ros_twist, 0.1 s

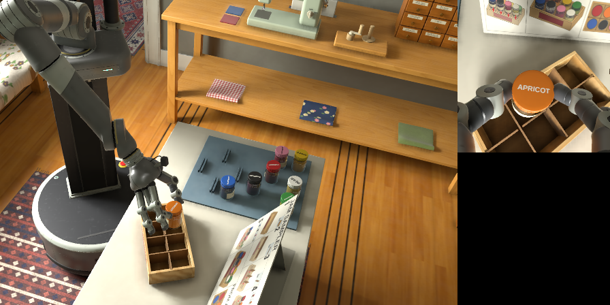R 685 174 935, 55 46 -69, 71 -69 10, 44, tips 0 -35 176, 30 95 177, 0 32 178, -30 95 176. Base. Camera 1603 -92 2087, -65 31 -69, 35 93 8

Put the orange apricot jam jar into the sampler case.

twist: {linear: {x: 0.001, y: 0.005, z: -0.049}, angular: {x: 0.01, y: -0.04, z: 0.01}}
gripper: {position: 0.029}
thumb: {thumb_x: 0.000, thumb_y: 0.000, thumb_z: 0.000}
index: {index_x: 0.000, index_y: 0.000, index_z: 0.000}
middle: {middle_x: 0.000, middle_y: 0.000, middle_z: 0.000}
ring: {ring_x: 0.000, ring_y: 0.000, ring_z: 0.000}
cmd_vel: {linear: {x: 0.000, y: 0.000}, angular: {z: 0.00}}
